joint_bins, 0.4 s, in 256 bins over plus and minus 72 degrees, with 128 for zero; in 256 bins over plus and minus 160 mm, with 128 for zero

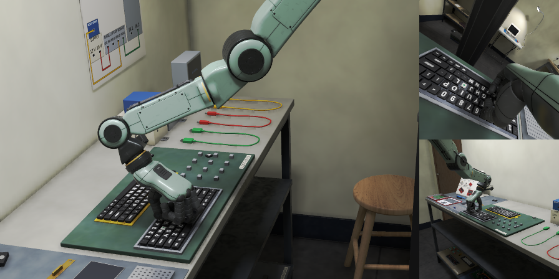R joints -31 35 36 18 -104 -151, 449 273 21, 0 0 -100, -100 -3 0, 6, tips 22 38 129, 24 74 130, 8 52 89, -13 48 79. Torso joints 841. Camera -204 1417 782, 40 -83 -39, -91 -41 -7

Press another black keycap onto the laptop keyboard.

137 118 154 133 115 140 25 128 126 128 127 132 127 128 128 128 128 128 129 128
